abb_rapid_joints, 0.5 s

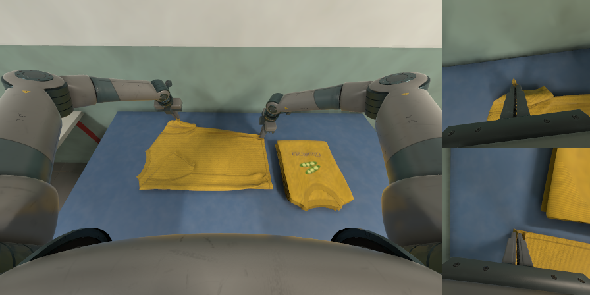R joints 85 33 -120 84 -98 54 -33, 674 -241 28, 11 0 -99, -99 0 -11, 4. L joints 86 34 -115 79 72 -49 57, 775 267 83, 36 0 -93, 1 -100 0, 3. Torso joints 802. Base. Head 0 56. Camera 129 0 715, 55 0 -83, 0 -100 0
T_ROB_R: MoveAbsJ [85.3,32.6,-119.9,84.3,-97.9,53.7,-32.9], vmax, fine, tool0;
T_ROB_R: g_MoveTo 4.3;
T_ROB_L: MoveAbsJ [86.2,34.0,-114.8,78.6,72.4,-49.3,56.6], vmax, fine, tool0;
T_ROB_L: g_MoveTo 3.2;
Set_torso [802.5];
Set_base [0.0,0.0,0.0];
Set_head [0.0,56.0];

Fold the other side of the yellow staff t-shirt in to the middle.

T_ROB_R: MoveAbsJ [86.9,36.7,-121.7,96.4,-114.2,51.6,-17.2], vmax, fine, tool0;
T_ROB_R: g_MoveTo 0.4;
T_ROB_L: MoveAbsJ [91.7,44.5,-115.3,104.8,54.3,-55.9,76.7], vmax, fine, tool0;
T_ROB_L: g_MoveTo 0.0;
Set_head [0.2,56.0];
